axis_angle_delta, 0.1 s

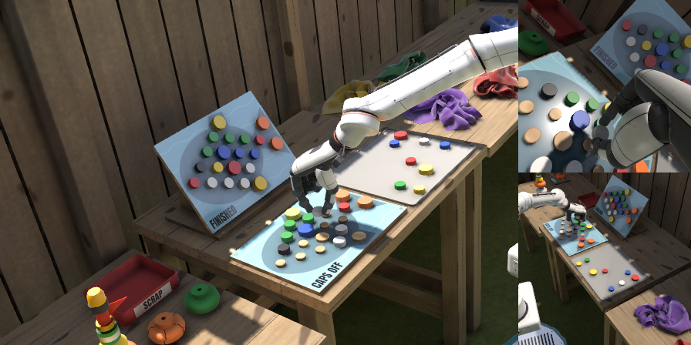R 538 465 893, 2 -2 -100, 91 41 1, 11, tips 21 43 176, 22 89 178, 9 64 89, -15 61 80, -31 59 72. Base. Camera -575 1289 1764, 75 -46 -47, -58 -80 -16

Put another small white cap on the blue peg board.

position: -2.6 4.6 -0.2; rotation: 0.15 0.08 0.99 6.0; gripper: 0.0; thumb: 0.1 1.1 -0.3; index: 0.1 -1.0 -0.3; middle: 0.0 0.0 0.1; ring: 0.0 0.0 0.0; little: 0.1 0.0 0.0
base: 0.0 0.0 0.0
